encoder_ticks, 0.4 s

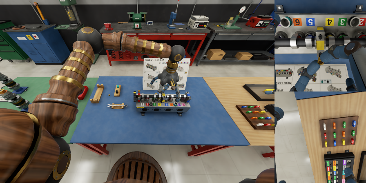R joints 93 107 -95 83 107 -88 31, 500 -796 257, 0 0 -100, 74 -67 0, 195, tips 0 -110 179, 145 0 158, 0 110 179, -146 0 158. L joints 13 104 -98 100 103 -81 49, 597 -104 179, 0 1 -100, -81 58 0, 8, tips 0 14 162, 116 0 177, 0 -14 162, -116 0 177. Torso joints 263. Base. Head 10 48. Camera 113 9 685, 65 12 -75, 18 -98 0
3107,3265,972,2989,3269,1052,2396,195,0,-110,179,145,0,158,0,110,179,-146,0,158,2197,3236,936,3185,3215,1132,2605,8,0,14,162,116,0,177,0,-14,162,-116,0,177,263,0,0,2048,2163,2596

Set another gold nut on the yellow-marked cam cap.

3107,3265,972,2989,3269,1052,2396,195,0,-110,179,145,0,158,0,109,179,-146,0,158,2198,3224,930,3187,3202,1141,2607,0,0,10,159,116,0,177,-1,-8,158,-115,0,177,263,0,0,2048,2162,2596
